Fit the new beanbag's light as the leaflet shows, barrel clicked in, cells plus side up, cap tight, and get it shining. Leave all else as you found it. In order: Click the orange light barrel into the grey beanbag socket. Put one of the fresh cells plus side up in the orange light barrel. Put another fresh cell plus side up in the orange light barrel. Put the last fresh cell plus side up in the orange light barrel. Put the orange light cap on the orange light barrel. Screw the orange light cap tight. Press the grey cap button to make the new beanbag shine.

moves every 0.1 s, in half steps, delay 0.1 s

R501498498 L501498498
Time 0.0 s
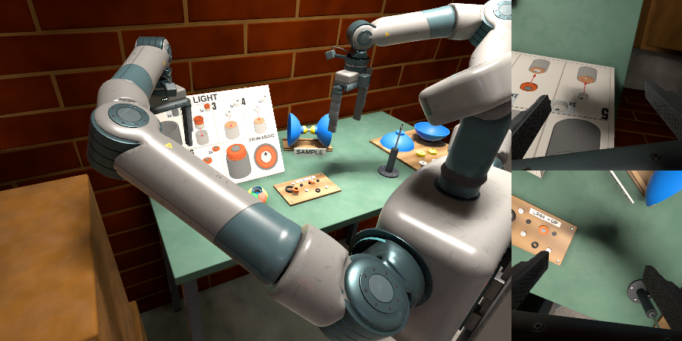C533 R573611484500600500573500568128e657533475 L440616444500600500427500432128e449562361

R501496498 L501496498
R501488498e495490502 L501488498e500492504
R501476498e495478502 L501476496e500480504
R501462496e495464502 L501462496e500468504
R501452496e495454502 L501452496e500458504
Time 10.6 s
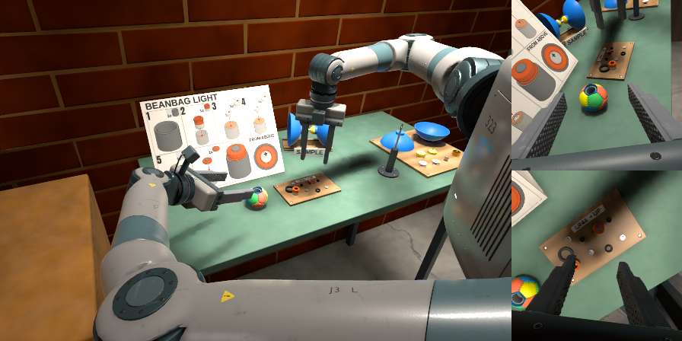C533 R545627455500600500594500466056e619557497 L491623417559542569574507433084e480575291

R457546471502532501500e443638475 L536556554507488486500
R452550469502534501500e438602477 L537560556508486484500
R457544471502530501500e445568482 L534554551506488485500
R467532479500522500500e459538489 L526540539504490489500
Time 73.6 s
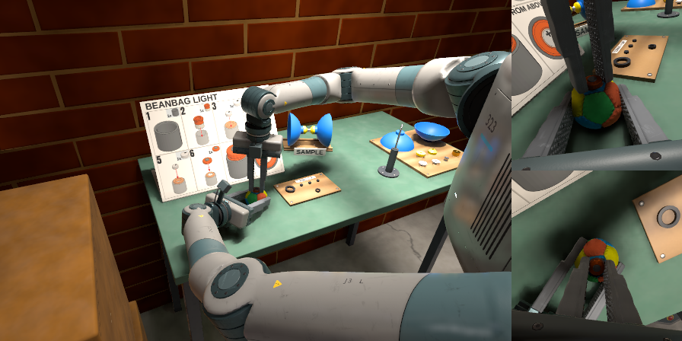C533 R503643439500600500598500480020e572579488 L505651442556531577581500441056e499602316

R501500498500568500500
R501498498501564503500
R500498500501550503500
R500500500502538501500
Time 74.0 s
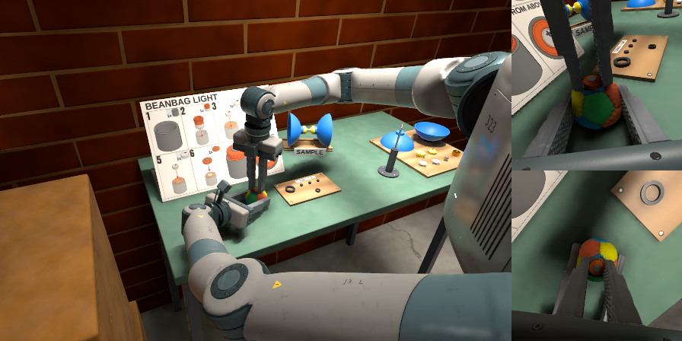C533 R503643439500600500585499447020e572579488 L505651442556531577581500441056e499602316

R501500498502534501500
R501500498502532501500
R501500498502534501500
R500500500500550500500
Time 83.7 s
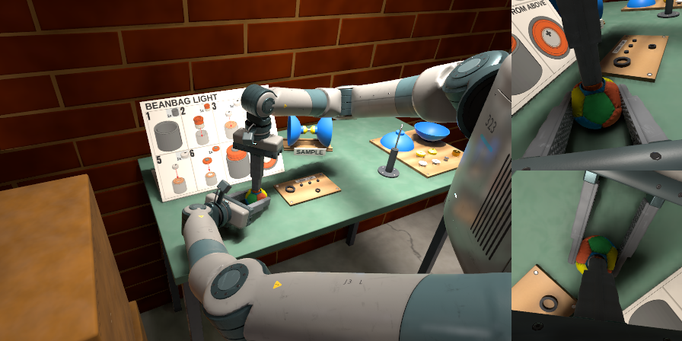C533 R503642439500600500410500543000e573592483 L505652442556531577581500441056e499602316

R501490496
R501494498
R501498498
R501502498
hold
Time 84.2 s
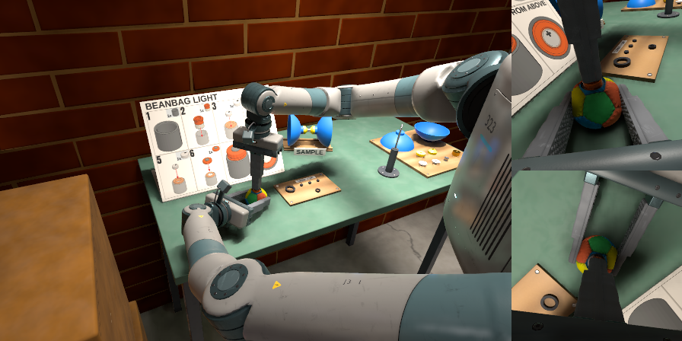C533 R503641439500600500410500544000e573591484 L505651442556531577581500441056e499602316

R503502497
R503502497
hold
hold
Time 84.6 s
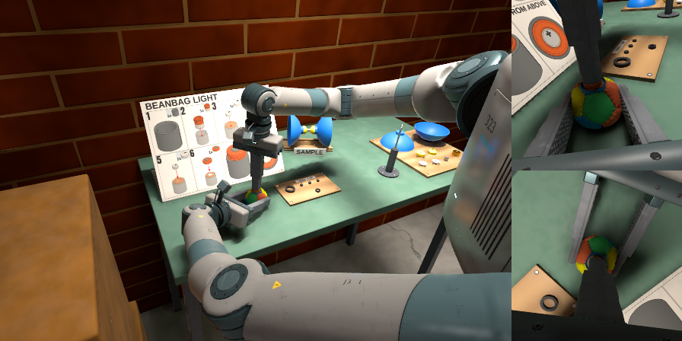C533 R503642439500600500410500544000e573591484 L505651442556531577581500441056e499602316

hold
R501504498
R501508498
hold
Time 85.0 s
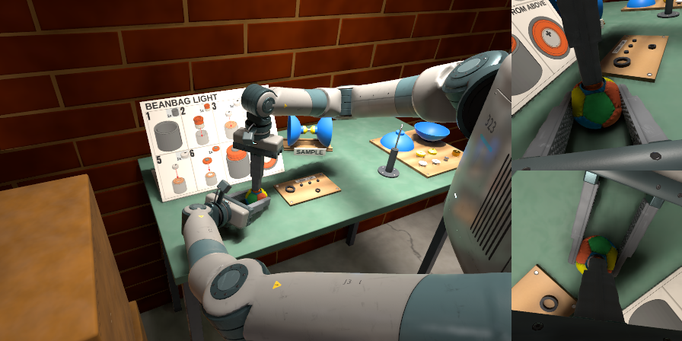C533 R503642439500600500410500544000e573592483 L505651442556531577581500441056e499602316

hold
hold
R503496499
R503488497
R505484498
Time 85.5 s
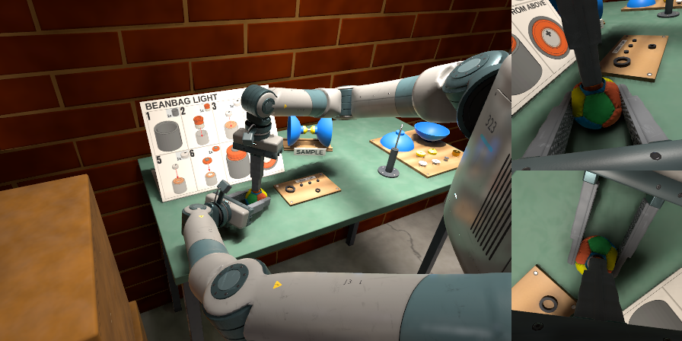C533 R503642439500600500410500544000e573592483 L505652442556531577581500441056e499602316

R507482494
R508486495e497490503
R507490494
hold
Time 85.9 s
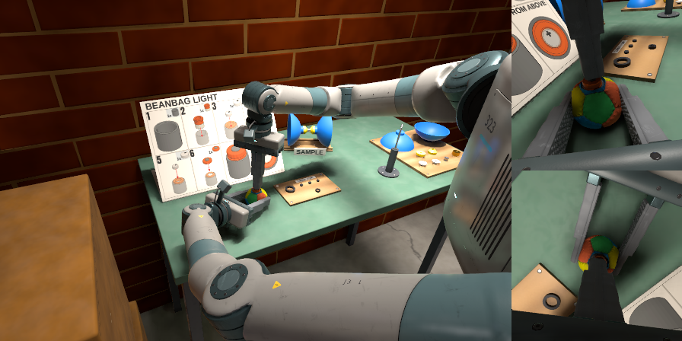C533 R504640438500600500410500544000e573591484 L505651442556531577581500441056e499602316

hold
hold
R503484499 L501498496500500500528
R504468500500500500540
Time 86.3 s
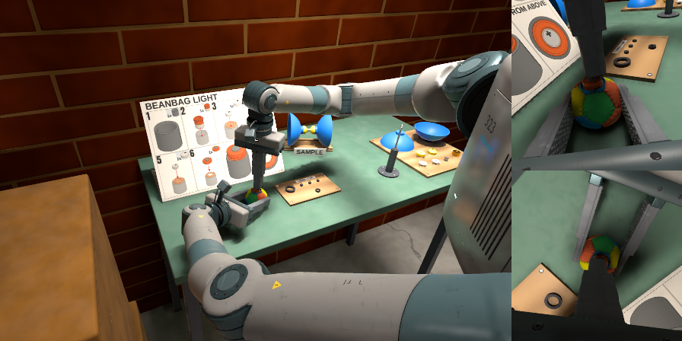C533 R504640438500600500410500544000e573590484 L505651442556531577581500441057e499602316

R518446503500500500540e502458518
R536434507500500500540e516442527
R558430515502500501520e539438534
R575434522500500500500 L501496496
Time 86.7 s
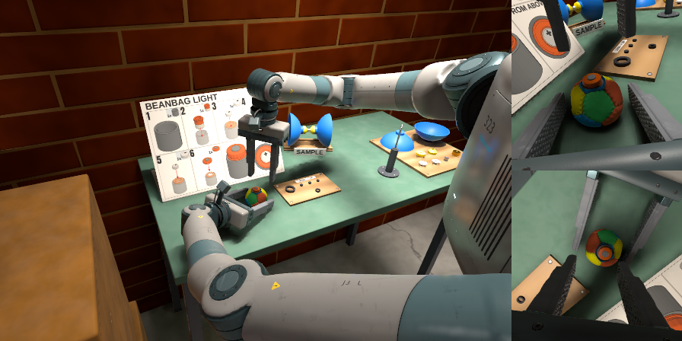C533 R507631439500600500410500544061e574584487 L505652442556531577581500441084e499602315

R581440524 L494494487
R575446522 L486490475
R558458515 L474482461
R541470509 L467474451
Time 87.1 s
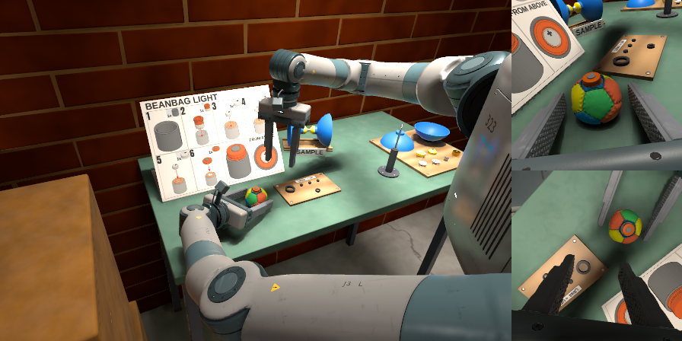C533 R521621444499600500410499544060e585575493 L504651439556531577581500441084e498602314

R523484502 L467462451
R511492500 L471454457
R504496500 L480454467
L488462474
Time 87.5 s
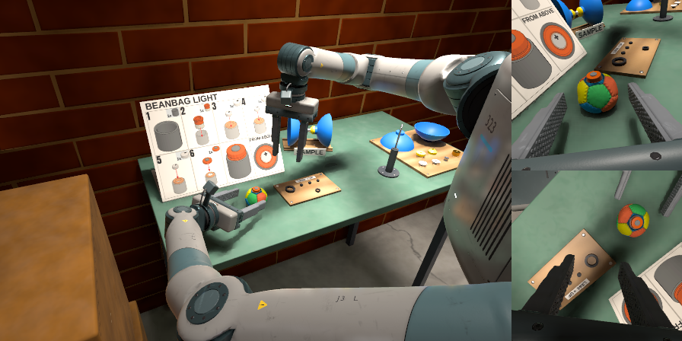C533 R524618445500600500410500543060e590571495 L498645432556531577581500441084e493599305

L493476485
hold
hold
L501496496
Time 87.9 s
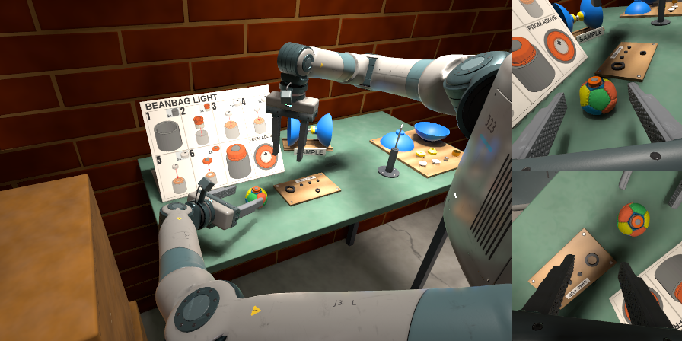C533 R524618445500600500410500544060e590571495 L497641430556531577581500441084e490596302

hold
hold
hold
hold
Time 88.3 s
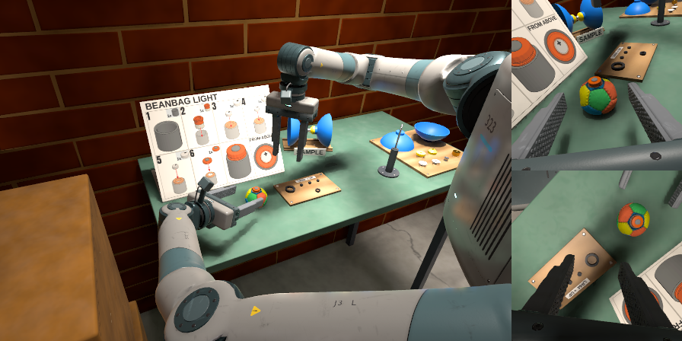C533 R524618445500600500410500544060e590571495 L496641429556531577581500441084e490596302

hold
hold
